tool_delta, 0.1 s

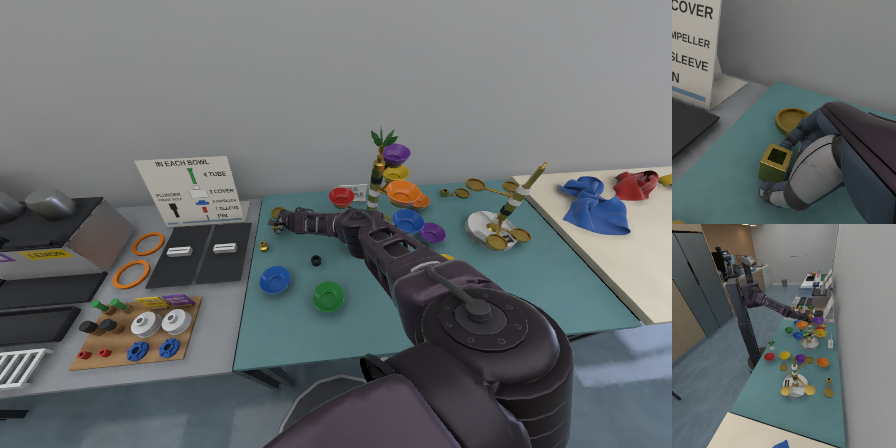R -218 642 537, -53 85 1, -10 -7 99, 23, tips 13 15 104, 12 64 106, 5 36 62, -8 34 56, -18 33 50. Base. Head -36 49. Camera 660, 0 76 65, 100 0 0

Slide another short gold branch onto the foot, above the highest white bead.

R500500500500500500498t500502501i500497500m500500500r500500500l500500500 B500500500 E500500
